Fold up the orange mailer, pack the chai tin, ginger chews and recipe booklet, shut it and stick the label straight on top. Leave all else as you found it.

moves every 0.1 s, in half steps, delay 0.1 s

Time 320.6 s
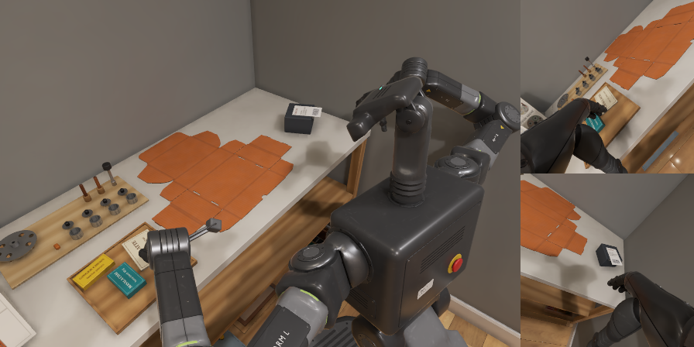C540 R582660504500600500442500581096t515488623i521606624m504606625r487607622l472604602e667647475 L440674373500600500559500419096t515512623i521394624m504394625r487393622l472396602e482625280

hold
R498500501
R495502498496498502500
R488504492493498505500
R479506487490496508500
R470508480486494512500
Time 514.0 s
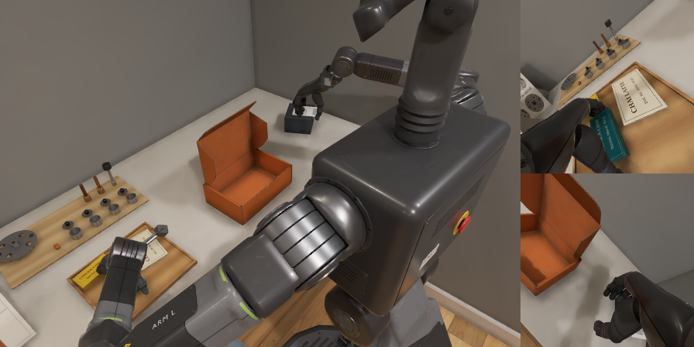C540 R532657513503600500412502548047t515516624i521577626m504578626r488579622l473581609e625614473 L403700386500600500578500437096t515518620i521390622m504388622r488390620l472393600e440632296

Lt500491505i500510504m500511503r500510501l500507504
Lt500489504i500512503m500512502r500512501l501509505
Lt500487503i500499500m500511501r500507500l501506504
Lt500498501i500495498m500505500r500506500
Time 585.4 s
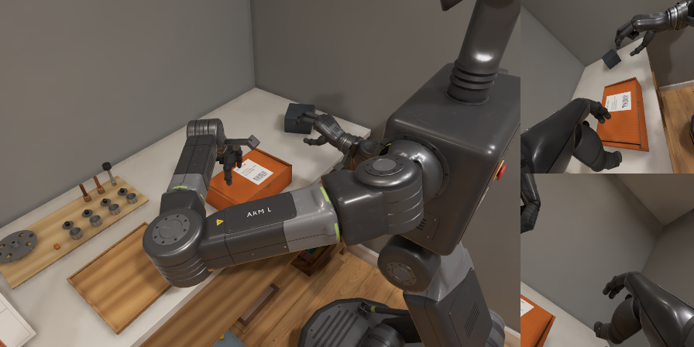C540 R526658490435546560463412528051t514514624i524580626m506580626r490540566l478538559e643661477 L472656438500600501482501402061t515491625i524415626m506415625r490460566l478461560e464610338

R500500500
hold
hold
R502498499
R503498497
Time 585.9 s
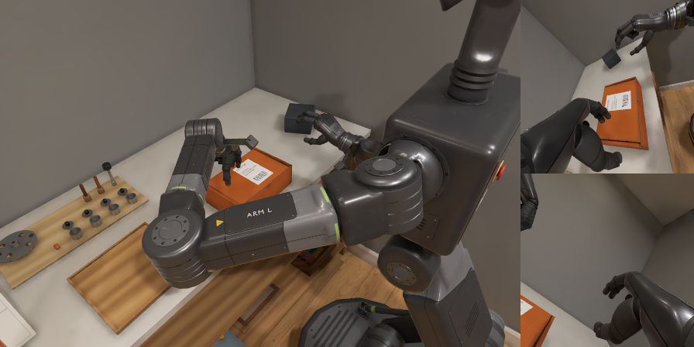C540 R526658490435546560463412528051t514514624i524580626m506580626r490540566l478538559e643661477 L472656439500600500482500402062t515491625i524415626m506415625r490460566l478461560e464610338

hold
hold
L501500502
hold
hold
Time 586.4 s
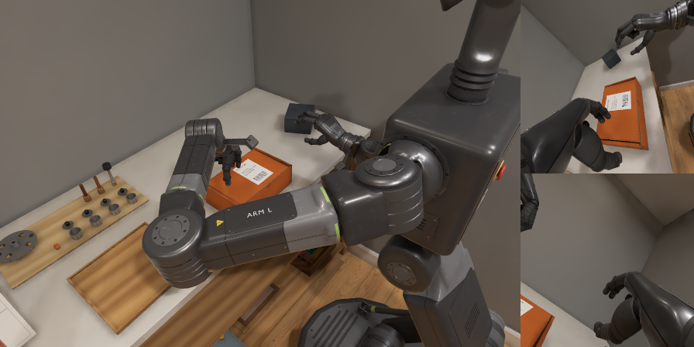C540 R526658489435546560463412528051t514514624i524580626m506580626r490540566l478538559e643661477 L472657439500600500482500402062t515491625i524415626m506415625r490460566l478461560e464610338

hold
hold
hold
hold
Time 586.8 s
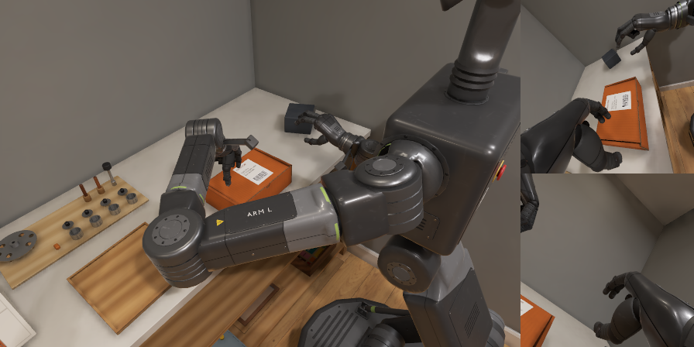C540 R526658490435546560463412528051t514514624i524580626m506580626r490540566l478538559e643661477 L472657439500600500482500402062t515491625i524415626m506415625r490460566l478461560e464610338

hold
hold
hold
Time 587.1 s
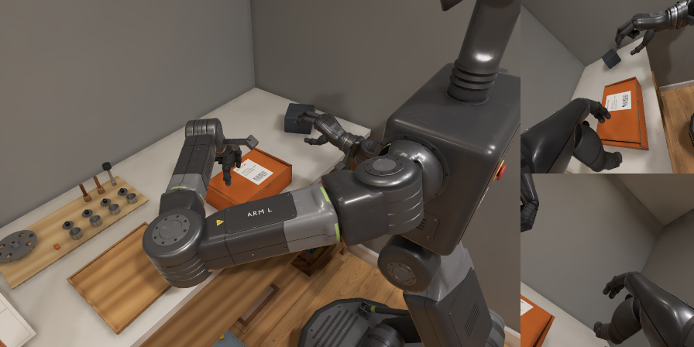C540 R526658490435546560463412528051t514514624i524580626m506580626r490540566l478538559e643661477 L472657439500600500482500402062t515491625i524415626m506415625r490460566l478461560e464610338

hold
L502498499
done
